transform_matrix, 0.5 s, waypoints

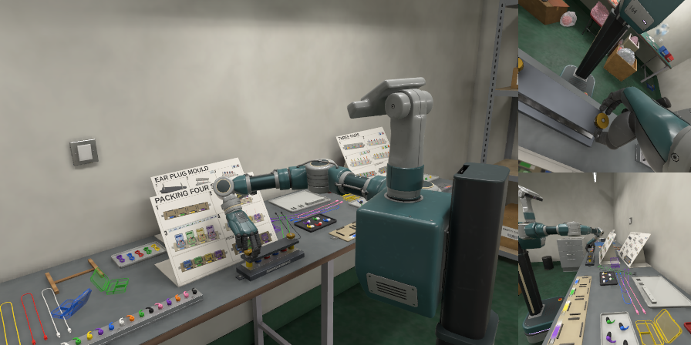R 545 -42 82, 1 1 -100, -96 27 -1, 37, tips 15 21 124, 24 73 125, 6 74 125, -10 40 66, -22 39 60. Base. Camera -186 806 668, 60 -75 -27, -79 -61 -5
matrix: -0.268 -0.963 0.009 0.545 -0.963 0.268 0.013 -0.042 -0.015 -0.005 -1.000 0.082; gripper: 0.037; thumb: 0.015 0.021 0.124; index: 0.024 0.073 0.125; middle: 0.006 0.074 0.125; ring: -0.010 0.040 0.066; little: -0.022 0.039 0.060
base: 0.000 0.000 0.000

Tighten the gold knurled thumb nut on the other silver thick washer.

matrix: -0.064 -0.998 0.012 0.547 -0.998 0.064 -0.008 -0.043 0.007 -0.012 -1.000 0.083; index: 0.023 0.074 0.125; middle: 0.006 0.074 0.126; ring: -0.010 0.040 0.065; little: -0.021 0.039 0.059
base: 0.000 0.000 -0.001
